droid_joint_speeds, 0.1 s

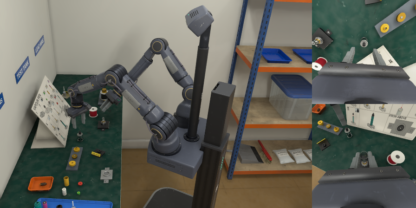R joints -12 48 -7 100 82 22 51, 566 -1 128, 41 63 -66, 84 -54 1, 24. L joints -12 53 -19 70 -6 59 -8, 593 202 121, 0 0 -100, 20 98 0, 55. Torso joints 541. Base. Camera -421 1386 1159, 35 -79 -50, -90 -44 5

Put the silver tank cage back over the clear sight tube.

[0.16, 0.21, 0.14, -0.03, 0.39, -0.07, -0.52, 0.83, 0.05, 0.11, 0.02, 0.03, 0.00, -0.15, 0.01, 0.50, 0.000, 0.000, 0.000, 0.00]
